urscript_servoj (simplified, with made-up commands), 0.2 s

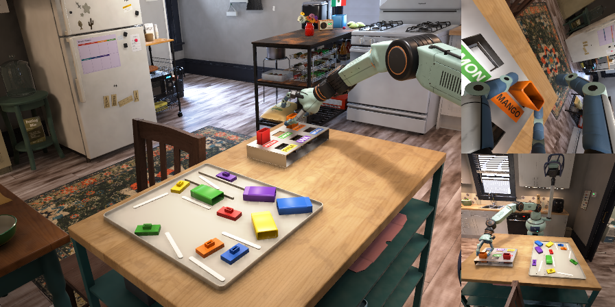R joints 30 69 43 63 30 -19, 785 -344 98, 79 2 -61, 34 -85 41, 70, tips 0 -45 146, 35 20 146, -38 23 146. Torso joints 306. Base. Camera -38 828 574, 64 -65 -40, -73 -68 -6
servoj([0.5263, 1.1983, 0.7543, 1.1001, 0.5242, -0.3316])
rq_move(129)
set_thumb([0.000, -0.045, 0.146])
set_index([0.035, 0.020, 0.146])
set_middle([-0.038, 0.023, 0.146])
set_torso([0.306])
set_base([0.000, 0.000, 0.0000])

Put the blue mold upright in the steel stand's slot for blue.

rq_move(123)
set_thumb([0.000, -0.045, 0.147])
set_index([0.039, 0.022, 0.147])
set_middle([-0.039, 0.023, 0.146])
